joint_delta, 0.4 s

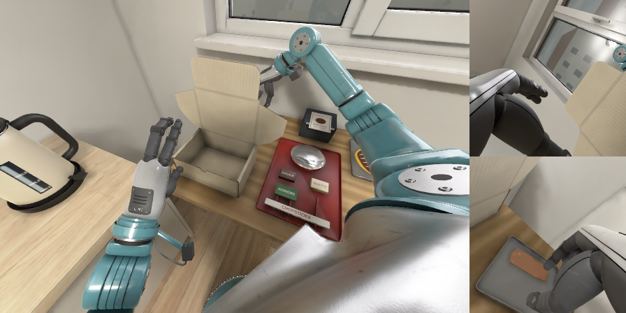R joints 57 60 -18 89 81 -86 -20, 546 -412 134, -1 1 -100, 84 54 0, 24, tips 15 20 124, 15 74 125, 7 44 74. L joints 15 9 -46 134 -17 -16 17, 413 -72 209, 75 -63 -20, -8 22 -97, 96, tips 15 12 123, 21 -106 124, 4 -106 125. Torso joints 242. Base. Head -34 49. Camera 160 -44 444, 54 -37 -75, -56 -83 0

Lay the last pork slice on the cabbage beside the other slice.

R575392434374423527451501t500500500i500500500m500500500 L500500499501500500500500 B500500500
